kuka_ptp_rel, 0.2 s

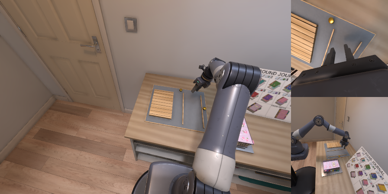R joints 8 61 51 14 70 -53, 664 -37 99, 2 22 -97, 65 -75 -16, 31. Torso joints 511. Base. Camera 17 170 731, 62 14 -77, 22 -97 0

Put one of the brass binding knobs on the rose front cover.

PTP_REL {A1 -5.41, A2 5.07, A3 -8.19, A4 -6.41, A5 2.04, A6 3.52}
